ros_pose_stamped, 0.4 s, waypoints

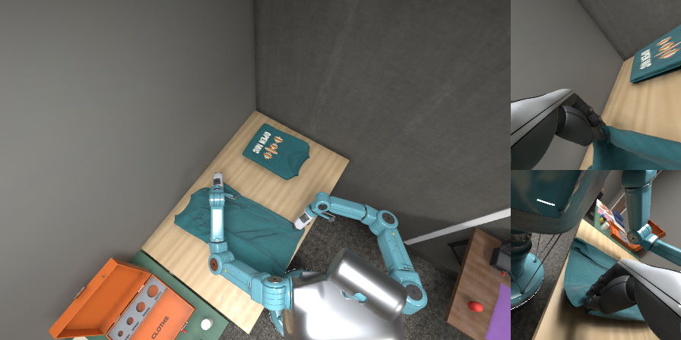R 388 98 97, 0 0 -100, -57 82 0, 0, tips 16 38 125, 22 52 126, 4 50 126. L 619 518 116, 27 6 -96, -94 -22 -27, 0, tips 14 -37 125, 21 -49 125, 4 -48 125. Base. Camera 105 294 1385, 42 3 -91, 3 -100 -2
right_pose: {position: {x: 0.3881, y: 0.0980, z: 0.0967}, orientation: {x: 0.301, y: -0.954, z: 0.000, w: 0.001}}
right_gripper: {position: 0.0000}
right_thumb: {thumb_x: 0.0156, thumb_y: 0.0382, thumb_z: 0.1253}
right_index: {index_x: 0.0216, index_y: 0.0516, index_z: 0.1258}
right_middle: {middle_x: 0.0039, middle_y: 0.0499, middle_z: 0.1260}
left_pose: {position: {x: 0.6189, y: 0.5184, z: 0.1162}, orientation: {x: -0.775, y: 0.617, z: -0.088, w: 0.106}}
left_gripper: {position: 0.0000}
left_thumb: {thumb_x: 0.0141, thumb_y: -0.0371, thumb_z: 0.1251}
left_index: {index_x: 0.0214, index_y: -0.0485, index_z: 0.1251}
left_middle: {middle_x: 0.0043, middle_y: -0.0479, middle_z: 0.1252}
base: {forward: 0.0000, left: 0.0000, turn_left: 0.000}

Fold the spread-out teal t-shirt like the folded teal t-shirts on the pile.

right_pose: {position: {x: 0.4126, y: 0.0838, z: 0.0761}, orientation: {x: 0.301, y: -0.954, z: 0.001, w: 0.001}}
right_thumb: {thumb_x: 0.0213, thumb_y: 0.0826, thumb_z: 0.0995}
right_index: {index_x: 0.0178, index_y: 0.0235, index_z: 0.1100}
right_middle: {middle_x: 0.0054, middle_y: 0.0341, middle_z: 0.1164}
left_pose: {position: {x: 0.6524, y: 0.5023, z: 0.0921}, orientation: {x: -0.763, y: 0.629, z: -0.095, w: 0.114}}
left_thumb: {thumb_x: 0.0212, thumb_y: -0.0819, thumb_z: 0.0991}
left_index: {index_x: 0.0175, index_y: -0.0213, index_z: 0.1087}
left_middle: {middle_x: 0.0053, middle_y: -0.0328, middle_z: 0.1162}
base: {forward: -0.0001, left: 0.0000, turn_left: 0.000}
